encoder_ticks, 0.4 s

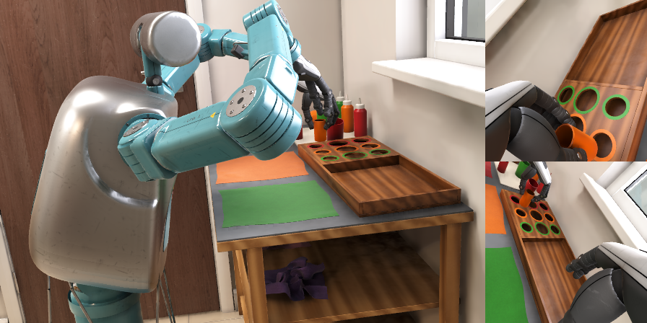R joints 137 58 -70 125 100 -87 42, 480 -181 218, 0 0 -100, 87 50 0, 96, tips 15 -12 123, 21 106 124, 4 106 125. L joints -25 140 52 102 107 -42 21, 631 162 113, 0 0 -100, -83 55 0, 27, tips 15 -25 124, 21 -66 125, 4 -66 125. Torso joints 70. Base. Camera 154 -1216 442, 17 95 -28, 98 -20 -9
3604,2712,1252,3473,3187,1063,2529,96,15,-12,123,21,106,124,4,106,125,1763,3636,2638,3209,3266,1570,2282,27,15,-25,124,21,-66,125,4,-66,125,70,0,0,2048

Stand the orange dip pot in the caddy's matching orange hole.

3604,2712,1253,3473,3187,1063,2529,96,15,-12,123,21,106,124,4,106,125,1728,3642,2656,3227,3213,1589,2323,12,16,-41,120,20,-56,122,5,-61,123,70,0,0,2048
